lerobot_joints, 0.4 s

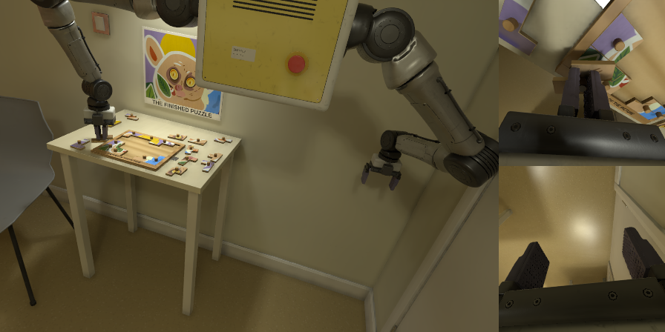R joints -11 54 -15 105 47 -77 21, 325 -442 807, 0 0 -100, 0 -100 0, 94. L joints -3 94 -65 103 69 -24 49, 173 591 826, 0 1 -100, 42 -91 -1, 10. Torso joints 447. Base. Camera -719 -86 1340, 87 11 -49, 21 -97 14
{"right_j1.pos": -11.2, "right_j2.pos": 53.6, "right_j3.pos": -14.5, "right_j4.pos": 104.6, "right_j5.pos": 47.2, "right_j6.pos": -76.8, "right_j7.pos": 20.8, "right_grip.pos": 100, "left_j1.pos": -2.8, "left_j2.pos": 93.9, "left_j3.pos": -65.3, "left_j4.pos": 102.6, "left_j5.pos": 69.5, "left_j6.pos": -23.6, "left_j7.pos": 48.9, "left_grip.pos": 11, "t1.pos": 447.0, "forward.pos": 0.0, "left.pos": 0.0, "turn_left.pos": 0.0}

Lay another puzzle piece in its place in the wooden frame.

{"right_j1.pos": -11.3, "right_j2.pos": 53.7, "right_j3.pos": -14.5, "right_j4.pos": 104.6, "right_j5.pos": 47.3, "right_j6.pos": -76.8, "right_j7.pos": 20.8, "right_grip.pos": 100, "left_j1.pos": -2.7, "left_j2.pos": 89.9, "left_j3.pos": -64.4, "left_j4.pos": 117.4, "left_j5.pos": 42.5, "left_j6.pos": -35.1, "left_j7.pos": 44.9, "left_grip.pos": 0, "t1.pos": 446.9, "forward.pos": 0.0, "left.pos": 0.0, "turn_left.pos": 0.0}
